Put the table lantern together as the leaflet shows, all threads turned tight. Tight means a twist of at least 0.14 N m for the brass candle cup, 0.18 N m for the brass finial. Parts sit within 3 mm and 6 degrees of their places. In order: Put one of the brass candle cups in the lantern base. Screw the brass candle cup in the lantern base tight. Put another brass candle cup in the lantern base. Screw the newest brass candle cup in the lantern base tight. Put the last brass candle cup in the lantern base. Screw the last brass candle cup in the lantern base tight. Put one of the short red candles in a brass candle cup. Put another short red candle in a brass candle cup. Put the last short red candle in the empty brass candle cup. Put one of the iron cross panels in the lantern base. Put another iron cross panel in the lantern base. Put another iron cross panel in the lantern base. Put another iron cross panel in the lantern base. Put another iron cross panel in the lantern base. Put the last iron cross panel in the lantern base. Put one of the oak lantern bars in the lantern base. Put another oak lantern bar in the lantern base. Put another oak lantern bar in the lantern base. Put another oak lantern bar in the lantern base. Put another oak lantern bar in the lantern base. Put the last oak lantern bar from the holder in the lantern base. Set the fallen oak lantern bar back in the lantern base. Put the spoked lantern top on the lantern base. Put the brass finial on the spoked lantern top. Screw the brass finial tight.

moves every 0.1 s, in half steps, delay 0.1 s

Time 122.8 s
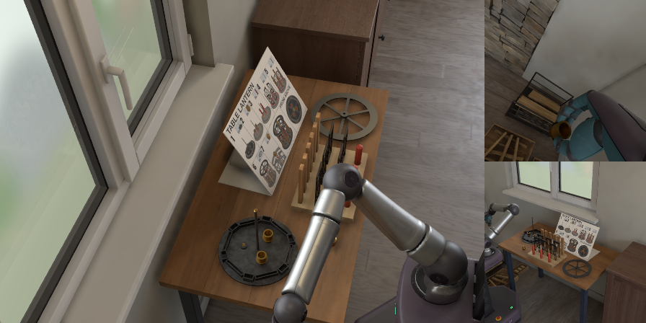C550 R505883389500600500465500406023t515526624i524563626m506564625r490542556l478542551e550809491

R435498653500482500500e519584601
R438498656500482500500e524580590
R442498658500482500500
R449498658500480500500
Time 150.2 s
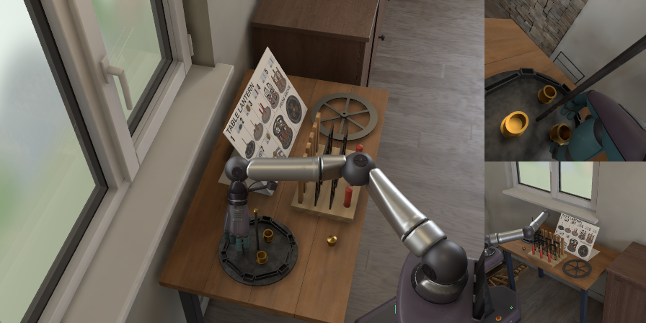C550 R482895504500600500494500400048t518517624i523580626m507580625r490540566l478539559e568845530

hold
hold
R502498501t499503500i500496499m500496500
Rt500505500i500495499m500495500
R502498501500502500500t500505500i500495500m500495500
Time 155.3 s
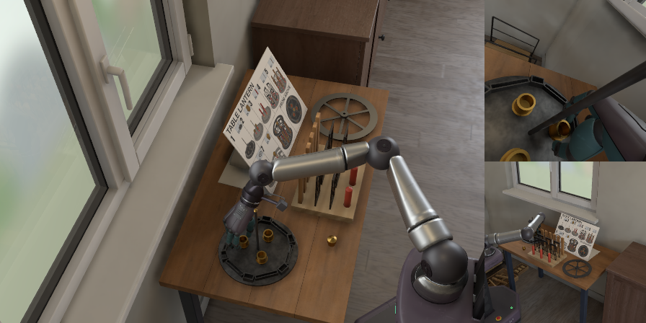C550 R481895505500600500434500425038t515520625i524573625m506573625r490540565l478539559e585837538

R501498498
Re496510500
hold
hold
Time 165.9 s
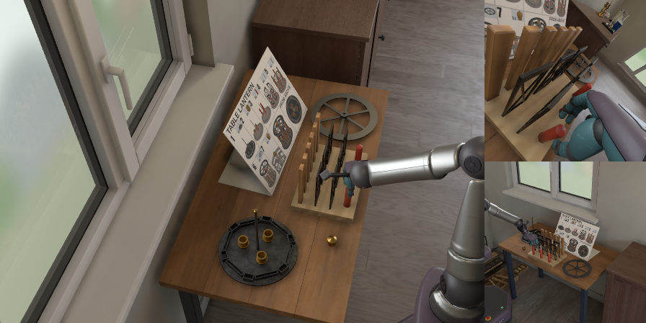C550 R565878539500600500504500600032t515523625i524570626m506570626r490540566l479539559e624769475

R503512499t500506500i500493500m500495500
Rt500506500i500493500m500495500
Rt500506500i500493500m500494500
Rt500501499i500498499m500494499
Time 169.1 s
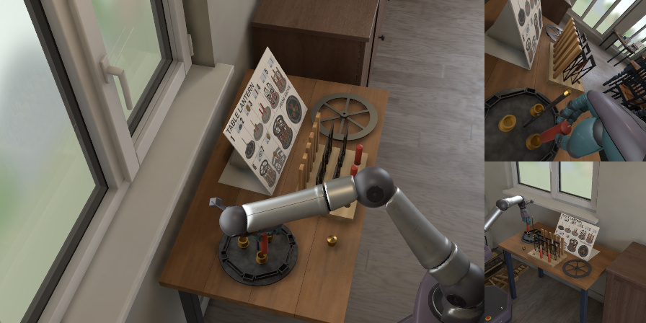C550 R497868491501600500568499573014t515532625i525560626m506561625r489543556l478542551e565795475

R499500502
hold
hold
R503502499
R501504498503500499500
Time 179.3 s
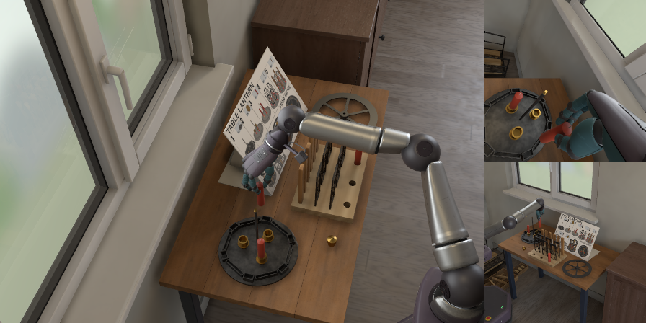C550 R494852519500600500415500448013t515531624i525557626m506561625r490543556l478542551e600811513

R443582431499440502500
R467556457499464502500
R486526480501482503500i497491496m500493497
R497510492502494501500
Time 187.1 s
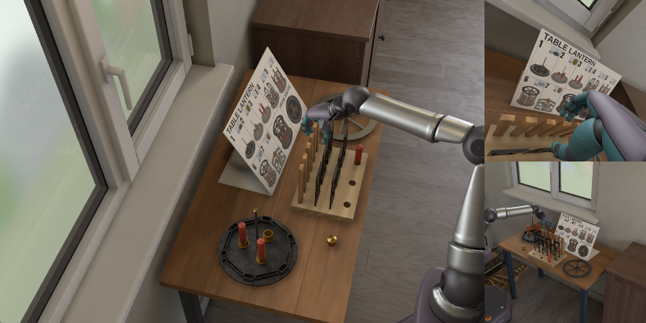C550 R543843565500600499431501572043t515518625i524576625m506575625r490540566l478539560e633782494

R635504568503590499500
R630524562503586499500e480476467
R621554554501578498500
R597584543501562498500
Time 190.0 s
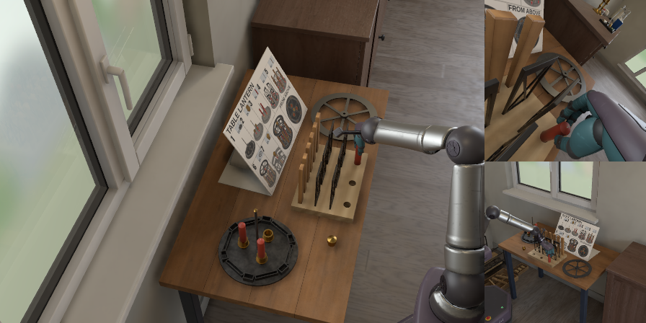C550 R578881582500600500504500600015t514530625i524560626m506559625r490540565l479539559e622781493

R501484498m500495498r500500497
R503460499i498491497r500500497l501500497
R503438499t503513496i498490497r500500497e520484480
R503414499r500500497l500500498e525480473
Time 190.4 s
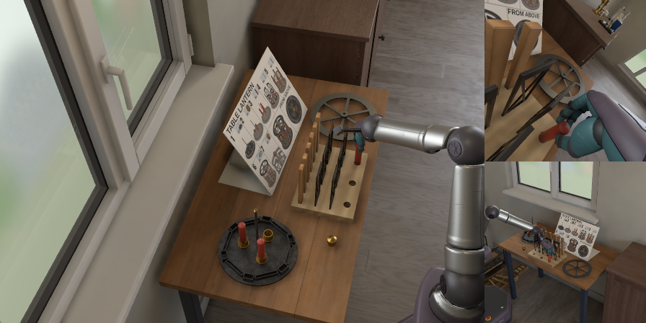C550 R578878582500600500504500600014t514531625i525560626m506559625r490540561l479539555e623780492

R500402496i497490497r500500497l500500498
R497394490500498500500m500496499l500500498
R489392479500496500500r500501498l500501498
R475392454500492500500
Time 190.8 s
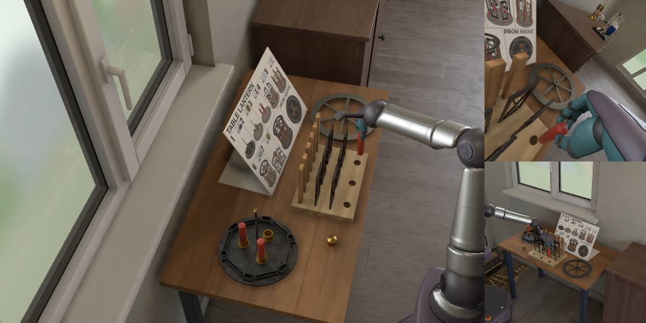C550 R578861581500600500503500600013t514531625i525560627m506559625r491540558l479539553e627776487

R457392428500488500500e507462432
R443394403500486500500t503513496i498489496r499501499l500501499
R431400388500484500500
R424416384499482502500t503514496i497488496r499501499l500501499
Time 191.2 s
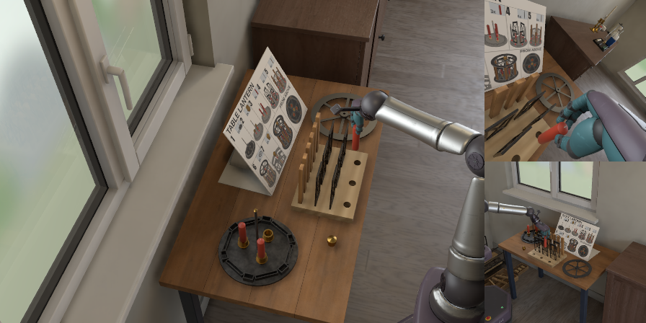C550 R570842569500600500497500600013t514531625i525560626m506558625r490541557l478541551e628770476

R420438384499480502500t504516495i497488496m500496498r500502499
R418464390498480499500t504517495e491482445
R414484395498482499500e489488462
R409496401498482499500i497487495e487494478
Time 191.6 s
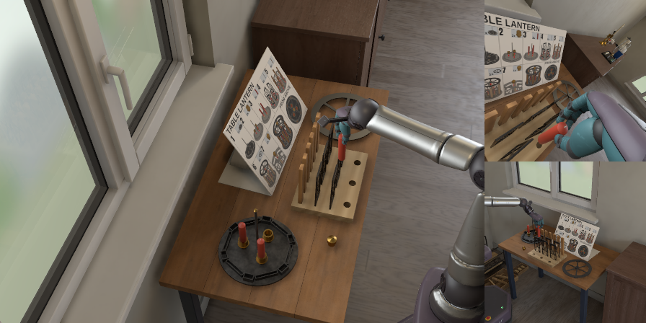C550 R556832549500600500485500599013t515531625i525560626m506558625r490543556l478542551e625765461

R406506404500482500500e484498492
R399528410500482500500
R395554415499482502500
R389580419499480502500
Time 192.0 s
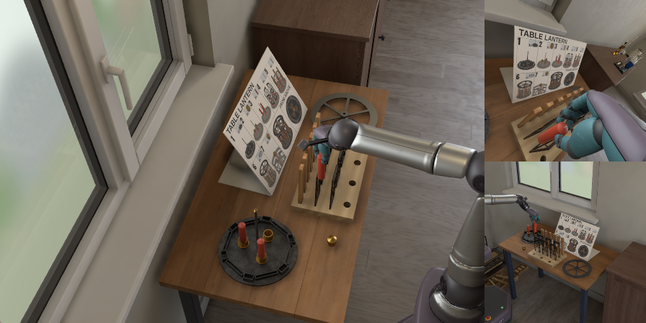C550 R539835532500600500474500597013t515531625i525559626m506558625r490543556l478542551e623764459

R386594423499480502500
R382602427500480500500
R383604432500482500500e412544574
R389604438500484500500e406550567
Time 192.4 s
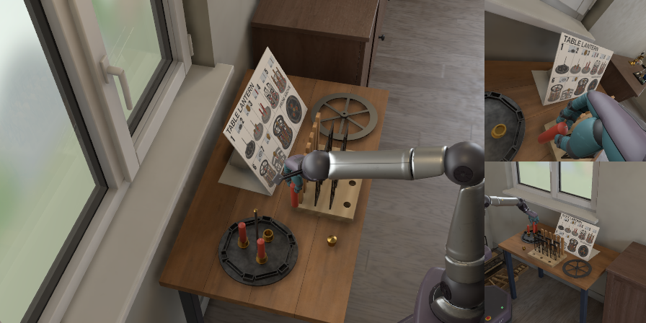C550 R518851519500600500463500593013t515531625i525559626m506558625r490543556l478542551e613768469

R402598448499486502500e411550554
R431576463499490502500e432540534
R460550476e456526520
R483522489
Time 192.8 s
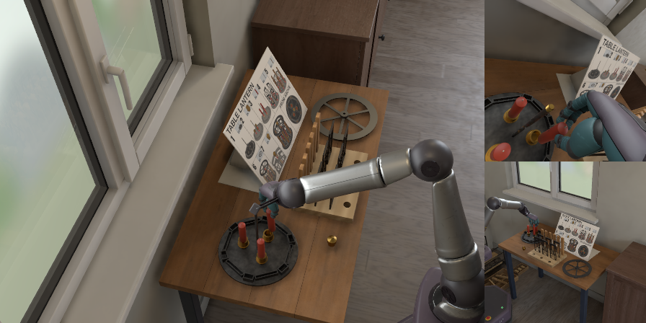C550 R502867510500600499456501590013t515531625i525559626m506558625r490543556l478542551e598776479

hold
R500500500502498501500i497486495m500497499
hold
hold
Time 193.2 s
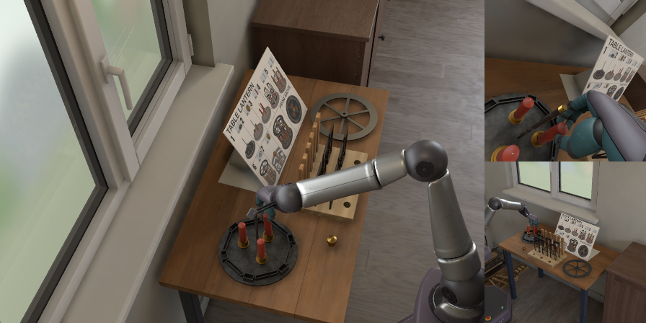C550 R501869510500600500455500589013t515531625i525559626m506558625r490543556l478542551e595778480

R504500501499500502500
R506504502500500506500
R507506505
R507508505501500509500
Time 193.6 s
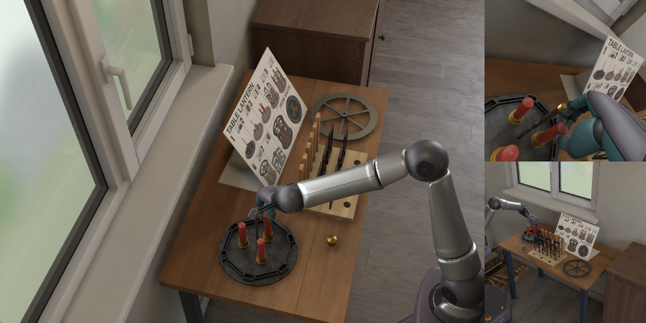C550 R501870510498600500455499589013t515531625i525559626m506558625r490543556l478542551e595778480

R505508504
R504508501
R503508499
R503512499t505516495m500497499
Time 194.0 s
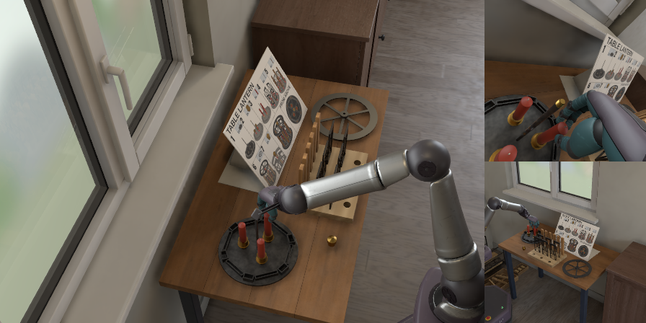C550 R501871511495600500455497589013t515531625i525559626m506558625r490543556l478542551e596777480

hold
hold
hold
hold
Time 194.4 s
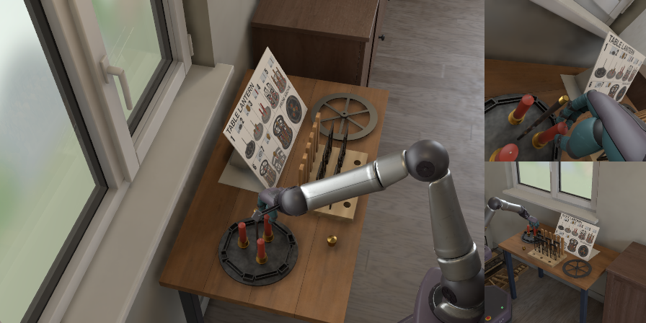C550 R501873511495600500455497589013t516531625i526559626m506558625r490543556l478542551e596777480

R502512501
R502524501
R500528500
R501518498
R503512499
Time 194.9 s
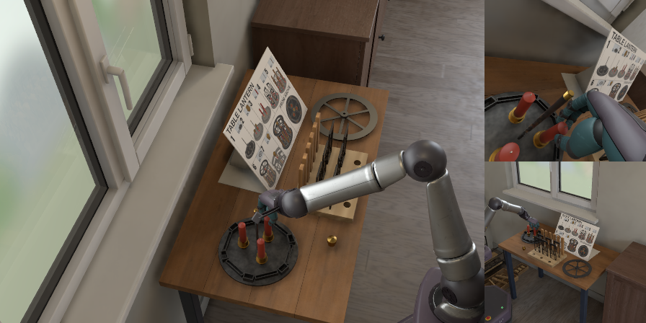C550 R501876511495600500455497589013t516531624i526559626m506558625r490543556l478542551e594778481

Rt504516496i496486495m500498500
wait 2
R504498501
R504488501
R502488501
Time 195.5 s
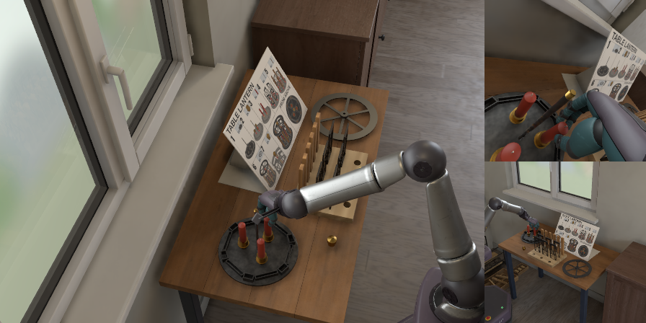C550 R501876510495600500455497589013t516530625i525559626m506558625r490543556l478542551e594778481

R501488498
hold
R503496499
hold
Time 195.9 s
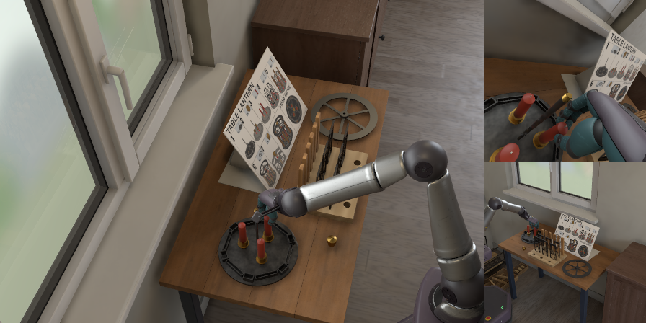C550 R501874511495600500455497589013t516531625i525560626m506558626r490543556l478542551e595778480

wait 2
R502500501
R502500501503500499500
R502502501
hold
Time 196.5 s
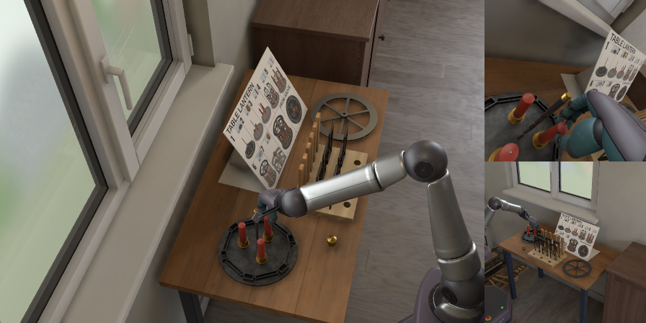C550 R501874511495600501455497589013t516531625i525560626m506558626r490543556l478542551e595778480

R504502501
R504506501
R502510501
hold
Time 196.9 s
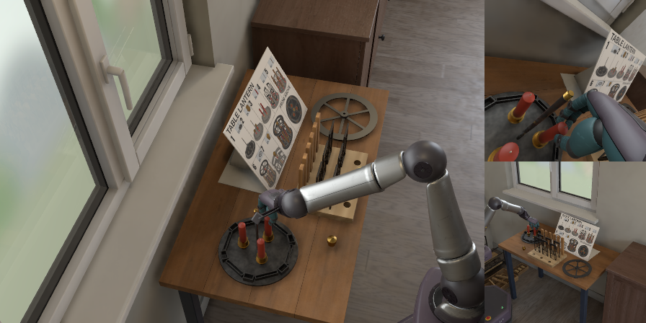C550 R502875511496600501455497589013t516531625i525559626m506558626r490543556l478542551e594778480

hold
hold
R504496501
R504490501e507500505
R502488501
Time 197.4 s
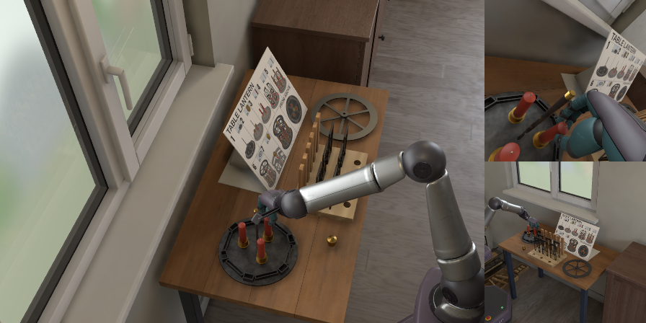C550 R501875511496600501455497589013t516531625i525560626m506558626r490543556l478542551e594778480

hold
hold
R503498499
hold
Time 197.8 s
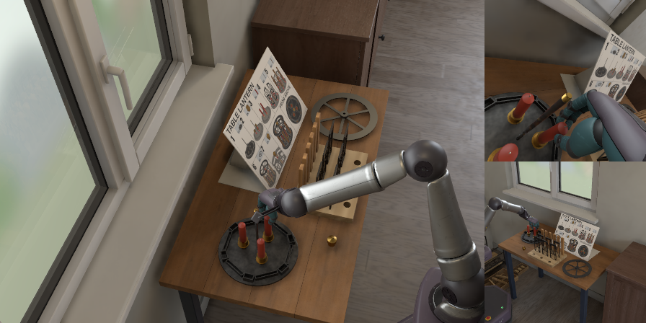C550 R501874511496600501455497589013t516531625i525560626m506558626r490543556l478542551e595778481

hold
R501500498t503515496
R500500496502500501500
R500502494504500500500
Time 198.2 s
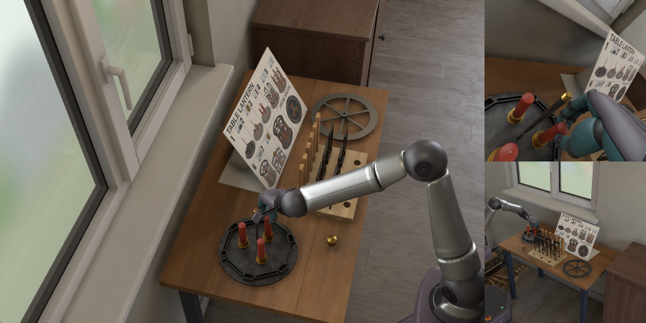C550 R501874511496600501455497589013t515530625i525559626m506558626r490543556l478542551e595778481

R500502494
hold
R501502498
R503506499
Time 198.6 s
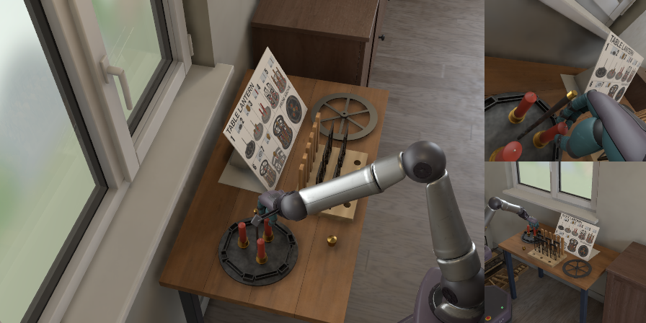C550 R501875510496600503455495589013t515530625i525559626m506558626r490543556l478542551e594778480

R503510499
R502508501
hold
hold
R503498499
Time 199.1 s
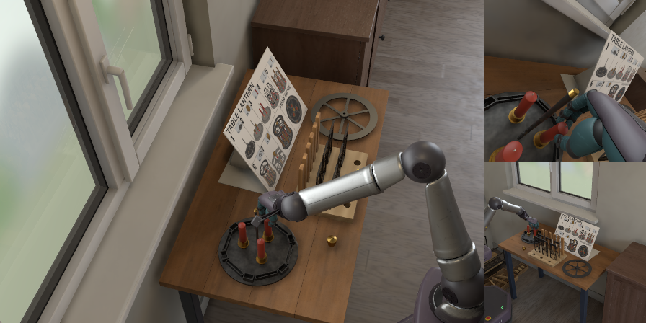C550 R501876510496600503455495589013t515530625i525559626m506558626r490543556l478542551e593778480

R503490499
R503488499
hold
hold
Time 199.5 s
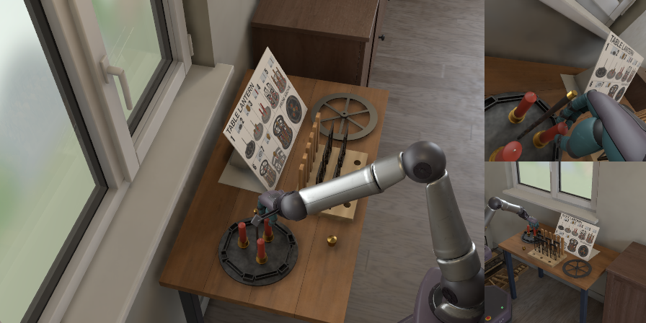C550 R501875510496600503455495589013t515530625i525559626m506558626r490543556l478542551e594778480

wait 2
R500500500498500499500
R499500502
R499502504496500499500
R499502504496500499500
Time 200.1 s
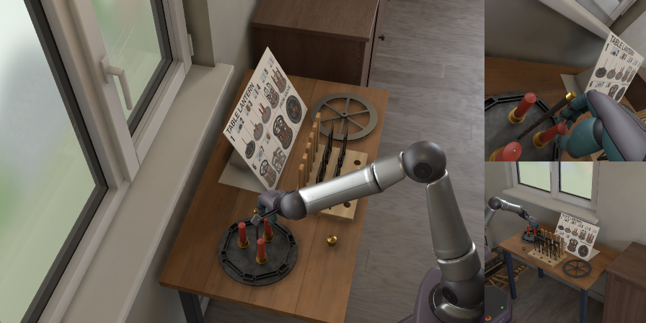C550 R501874510496600503455496589013t515530625i525559626m506558626r490543556l478542551e594778480

hold
R500502500
R500506500
R500510500
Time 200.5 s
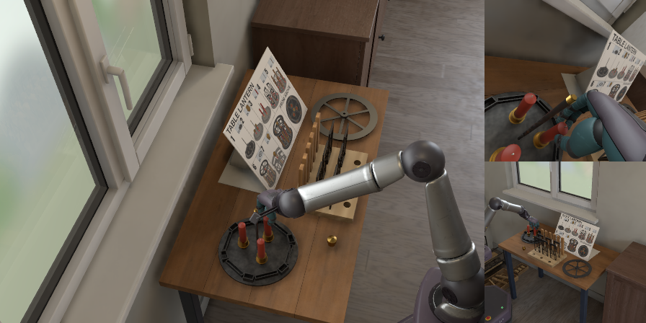C550 R501875510497600501455498589013t515530625i525559626m506558626r490543556l478542551e594779481

R502508501
R503506499
hold
hold
R502498501
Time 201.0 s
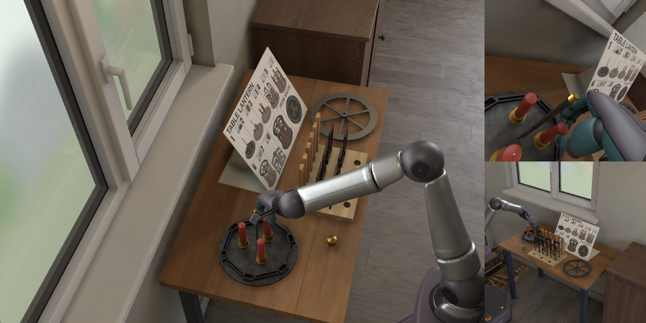C550 R500876510497600501455498589013t515530625i525559626m506558626r490543556l478542551e593779481

R503490499
R502488501
R503490499
hold
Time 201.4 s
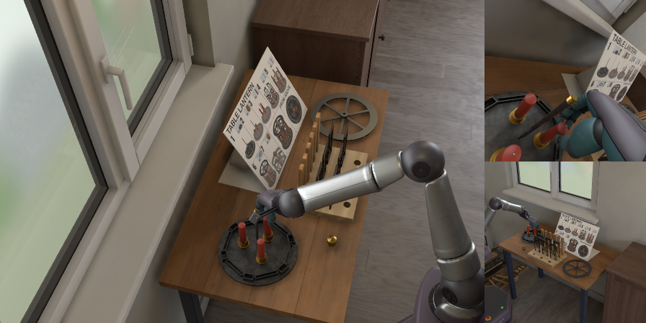C550 R501875510497600501455498589013t515530625i525559626m506558626r490543556l478542551e593778481

hold
hold
R504498500501500503500
R507500498
R509500499502500505500
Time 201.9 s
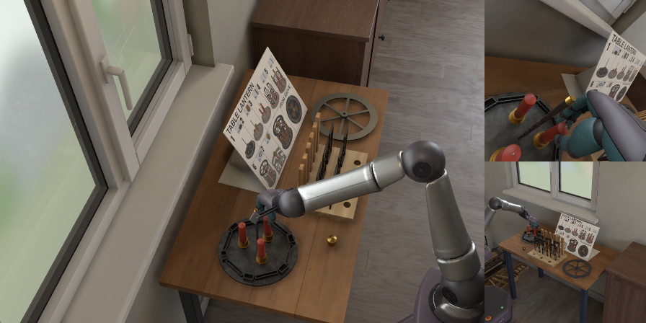C550 R501874510497600501455498589013t515530625i525559626m506558626r490543556l478542551e594778480

R507502498
hold
R504504500
R503506499
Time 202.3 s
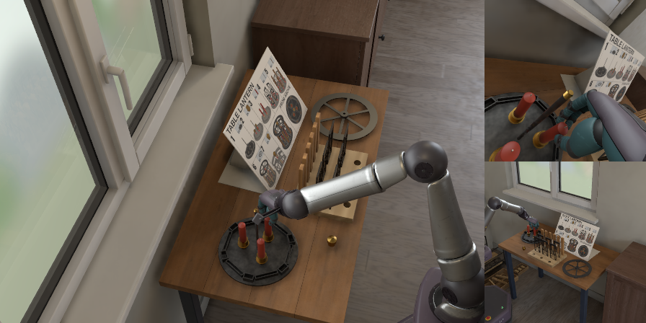C550 R502875510494600502455496589013t515530625i525559626m506558626r490543556l478542551e594777479

R503510499
hold
R503506499
hold
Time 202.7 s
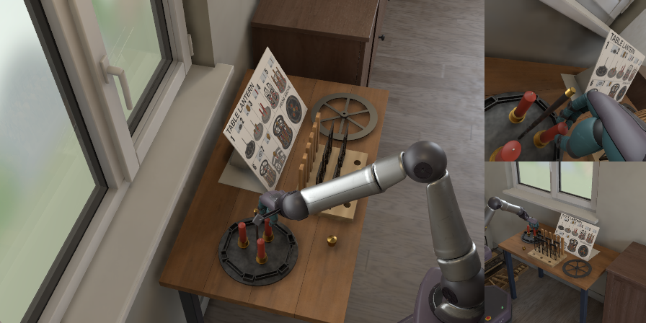C550 R502876510494600502455496589013t515530625i525559626m506558626r490543556l478542551e594777480

hold
R503496499
R503488499e507500503
hold
R502490501
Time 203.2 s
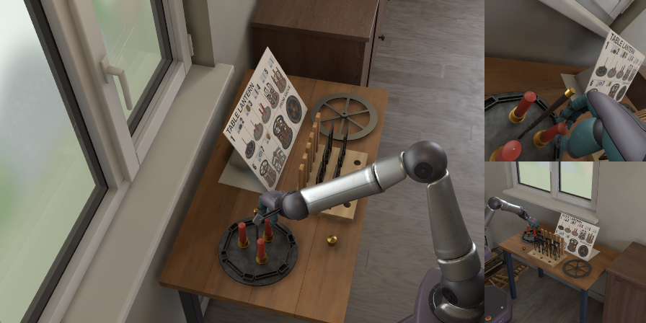C550 R502875510494600502455496589013t515530625i525559626m506558626r490543556l478542551e594777480

hold
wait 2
R502500501
R500500504499500497500
R500502506
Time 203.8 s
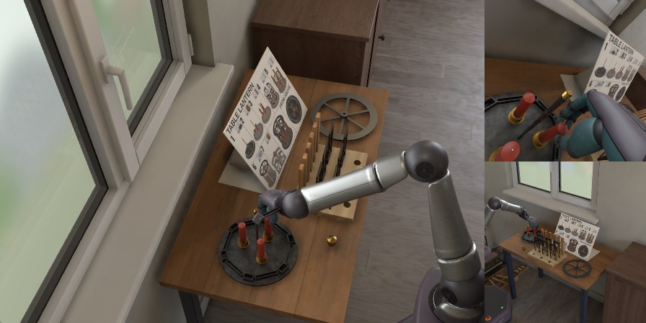C550 R502874510494600502455496589013t515530625i525559626m506558626r490543556l478542551e595777480

R498502506500500496500
hold
R499502502
R502506501
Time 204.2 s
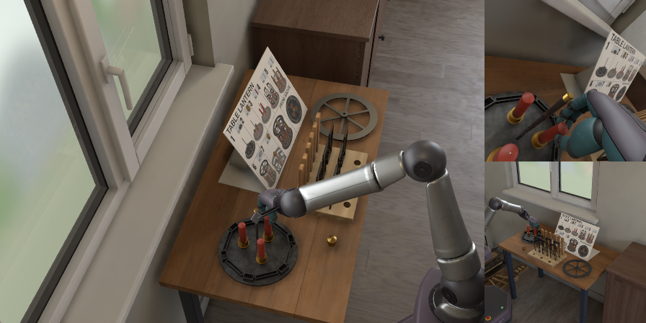C550 R501875511497600501455497589014t515530625i525559626m506558626r490543556l478542551e594778481

R502510501
R503508499
hold
hold
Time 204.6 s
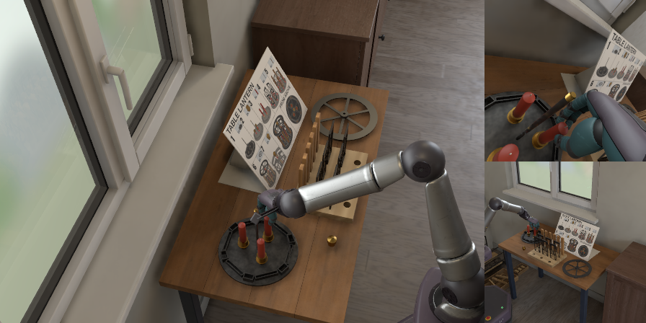C550 R501875511497600502455497589013t515530625i525559626m506558626r490543556l478542551e594779481

R502498501
R502490501
R504488501
hold
hold
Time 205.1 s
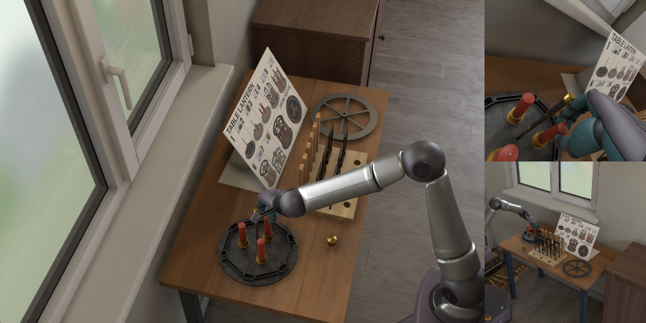C550 R501875511497600501455497589014t515530625i525559626m506558626r490543556l478542551e594778481

hold
hold
R500500496503500499500
R498500493505500498500
R497500490505500498500
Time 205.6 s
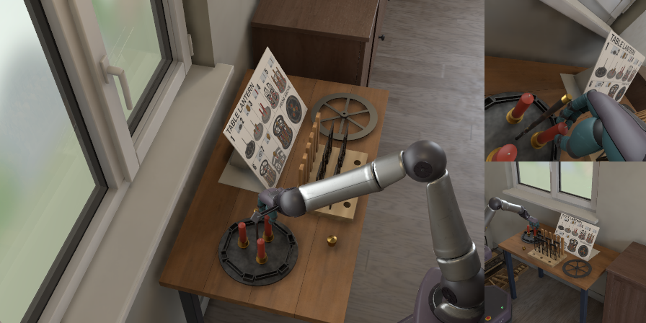C550 R501874511497600502455497589014t515530625i525559626m506558626r490543556l478542551e594778480

R499502491505500498500
R500502494505500498500
R501504496
R501506498
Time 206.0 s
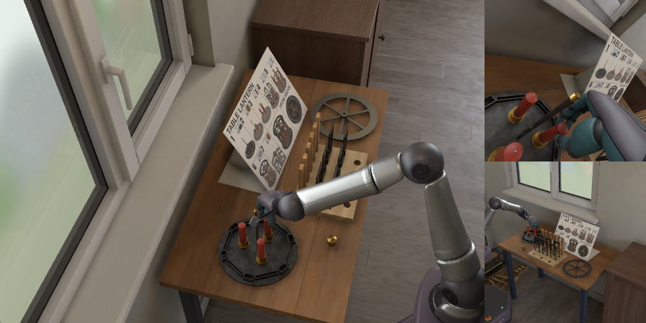C550 R501875510499600505455495589014t515530625i525559626m506558626r490543556l478542551e592778479

R503510499
hold
R503506499
hold
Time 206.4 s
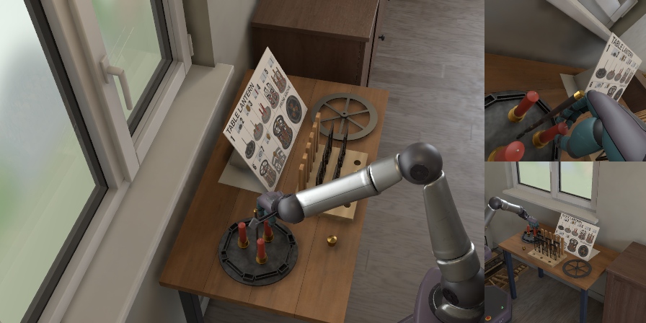C550 R501876510499600506455494589013t515530625i525559626m506558626r490543556l478542551e592778479

hold
R501496498
R501490498
R503488499
hold
